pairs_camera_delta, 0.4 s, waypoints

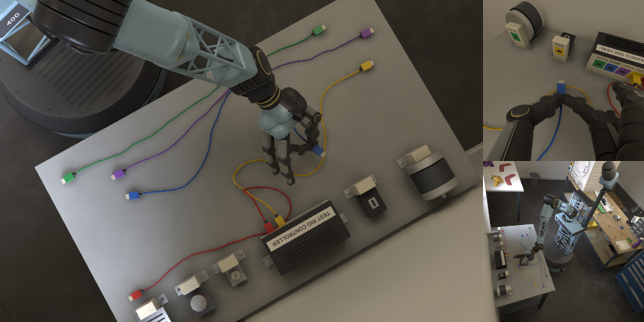R 158 -43 1423, 53 52 67, -65 75 -7, 0, tips 0 -13 175, 30 97 175, 0 6 177, -30 97 175. Base. Camera 1486, 0 -8 -100

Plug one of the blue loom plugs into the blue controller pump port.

position x=-45 y=+66 z=+3 rotation rx=+0.7 ry=+1.3 rz=+17.0 thumb thumb_x=+0 thumb_y=+30 thumb_z=-17 index index_x=+0 index_y=-2 index_z=+1 middle middle_x=+0 middle_y=-42 middle_z=-31 ring ring_x=+0 ring_y=-1 ring_z=+1 | base forward=+0 left=+0 turn_left=+0.0
